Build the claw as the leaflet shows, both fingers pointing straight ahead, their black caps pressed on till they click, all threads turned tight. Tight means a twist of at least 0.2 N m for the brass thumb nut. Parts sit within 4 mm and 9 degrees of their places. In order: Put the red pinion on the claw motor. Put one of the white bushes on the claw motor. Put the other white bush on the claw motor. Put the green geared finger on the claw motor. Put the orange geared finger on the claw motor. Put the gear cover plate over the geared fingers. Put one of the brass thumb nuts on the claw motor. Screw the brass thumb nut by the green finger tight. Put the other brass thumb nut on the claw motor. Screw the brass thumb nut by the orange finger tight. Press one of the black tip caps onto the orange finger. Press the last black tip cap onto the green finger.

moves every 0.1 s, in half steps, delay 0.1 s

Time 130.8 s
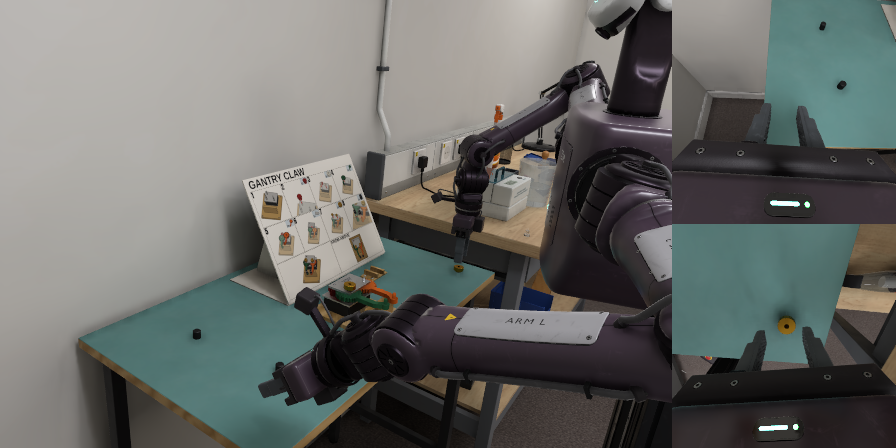C520 R593641582500600500542500591045e651525581 L488624414440565547561500579032e580550331

hold
hold
R501510502
R502520503
R503528505
R502532503
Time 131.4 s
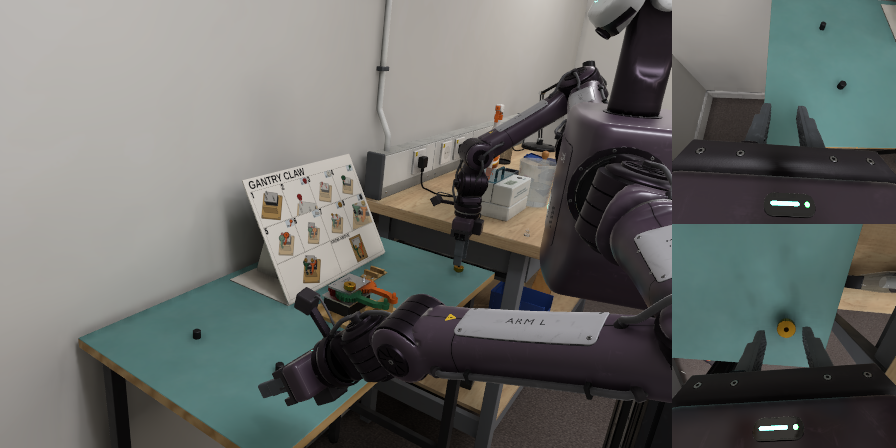C520 R592645583500600500542500591045e650528582 L488624414440565547561500579032e580550331

R503530501
R503522501
R503512501
hold
hold
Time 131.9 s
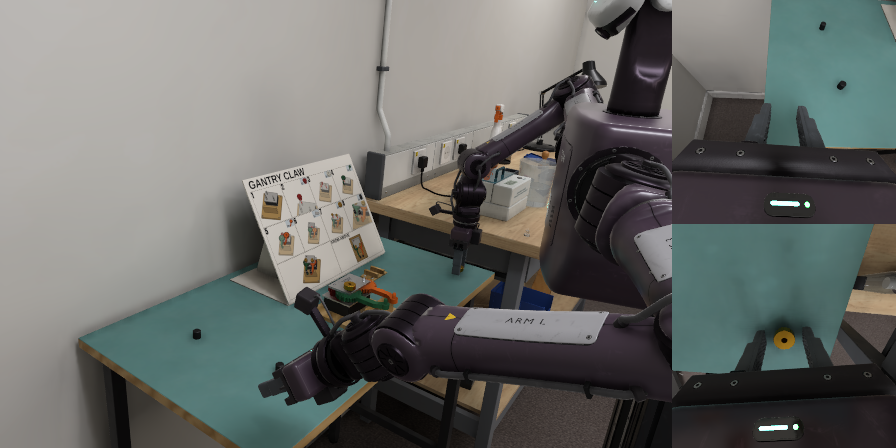C520 R593650583500600500542500591045e649532583 L488624414440565547561500579032e580550331

R502498499501500502468
hold
R502498499500500500500
hold
hold
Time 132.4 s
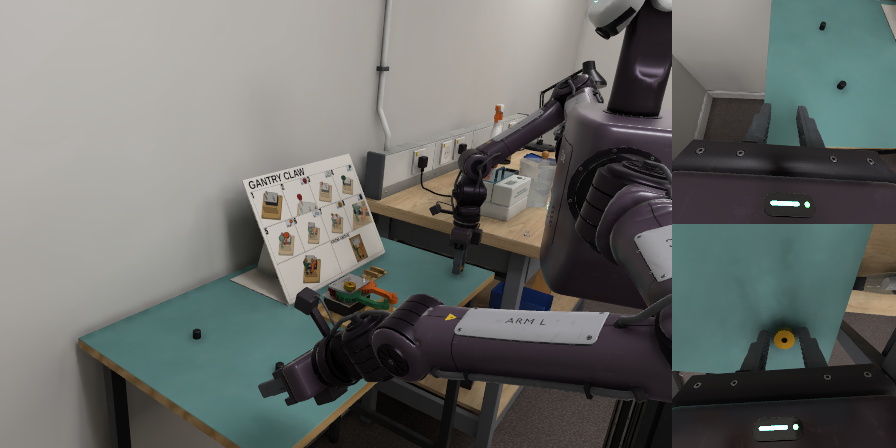C520 R593650583500600500542500591025e649531583 L488624414440565547561500579032e580550331

hold
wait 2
R502484499
R499468496500496500500
R483458482500480500500
R465458466500462500500
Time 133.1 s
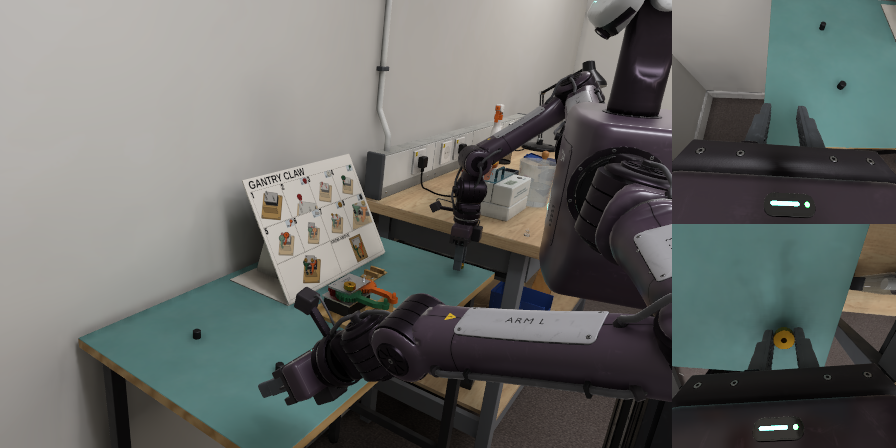C520 R592645582500600500539500592025e650529582 L488624414440565547561500579032e580550331

R445466448500444500500
R433476436500432500500
R448486451500444500500
R469492472500466500500
R479494480500478500500
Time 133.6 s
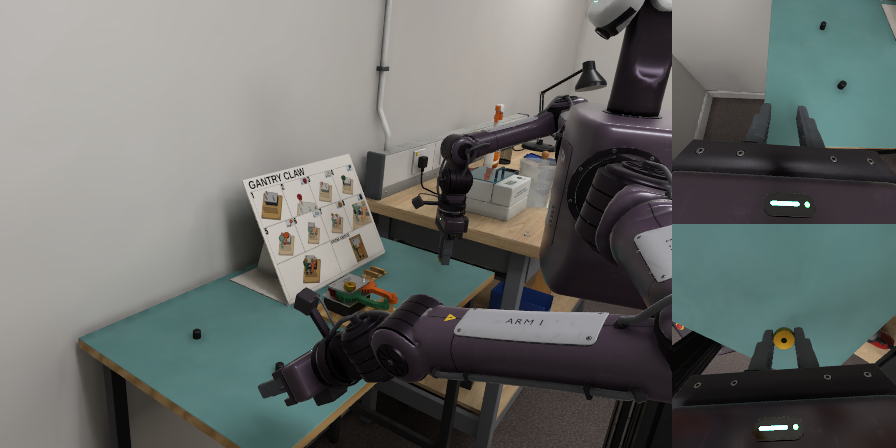C520 R578639570500600500490500600025e646549585 L488624414440565547561500579032e580550331

R484494480500480500500e479540502
R484494480500480500500e475522502
R479492480500480500500e472508505
R481496479500480500500e470498506
R479494480501478502500e469498504
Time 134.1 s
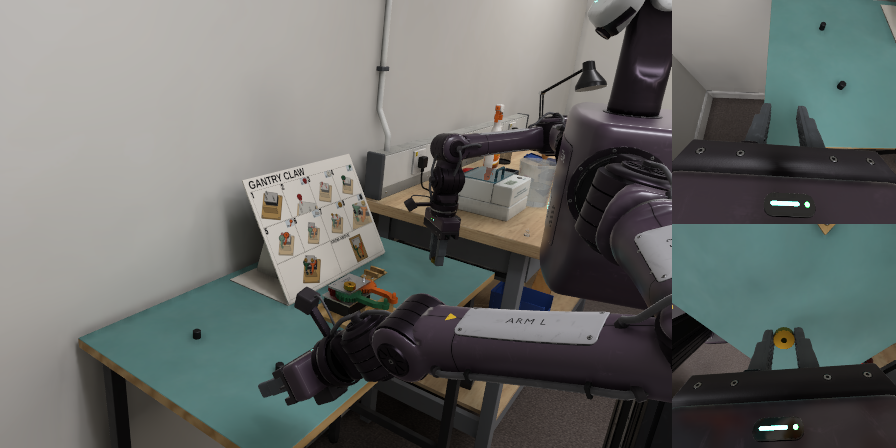C520 R572637564500600500471500596025e639555586 L488624414440565547561500579032e580550331

R474492476500474500500e463498506
R472490473500468500500e452494504
R468488471500466500500e449490503
R469490468500466500500e448490501
R461488464500460500500e442488500
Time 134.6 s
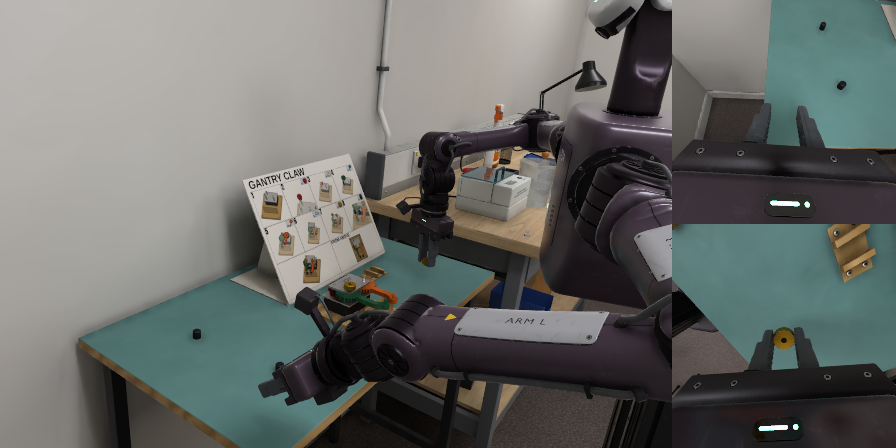C520 R564635557500600500445500584025e627553587 L488624414440565547561500579032e580550331

R444484449500442500500e416486494
R428480433500426500500e390476483
R423478424500418500500e384460474
R421478423498418501500e389442461
R421478425499418503500e392428447 Le497502499
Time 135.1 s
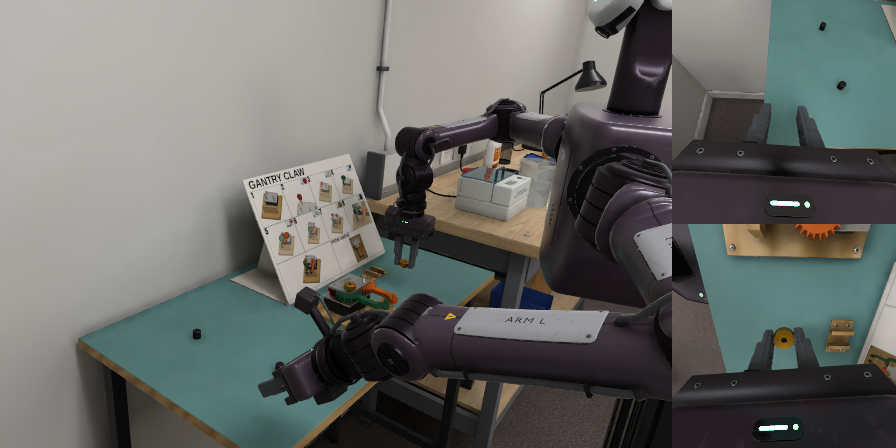C520 R546631541501600500406501534025e600543582 L488624414440565547561500579032e580551331

R427476431501422502500e403422438
R435480440500430500500e416444436
R448490451500442500500e437472446
R463502467498460501500
R481508482498478501500
